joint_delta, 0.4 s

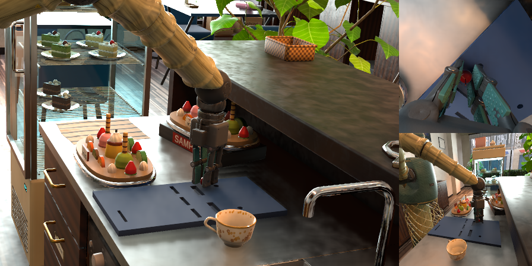R joints 119 27 36 91 -58 -54 1, 821 -198 38, 0 0 -100, 65 -76 0, 19. Torso joints 582. Base. Camera 466 -1686 657, 21 93 -31, 98 -19 8

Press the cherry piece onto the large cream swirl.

R503504507504496492504490
